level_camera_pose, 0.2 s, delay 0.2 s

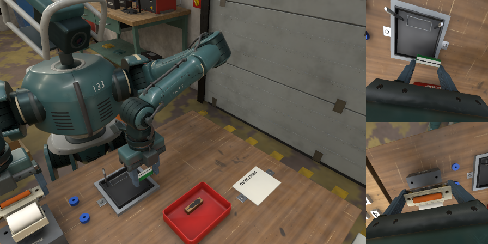R -368 474 346, 0 100 0, 74 0 67, 99. L -102 521 467, 0 100 3, 75 -2 67, 55. Base. Camera 586, 0 59 81, 100 0 0
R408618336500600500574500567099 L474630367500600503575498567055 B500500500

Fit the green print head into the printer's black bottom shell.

R408618336500600500574500567089 L457634372499600503574499567046
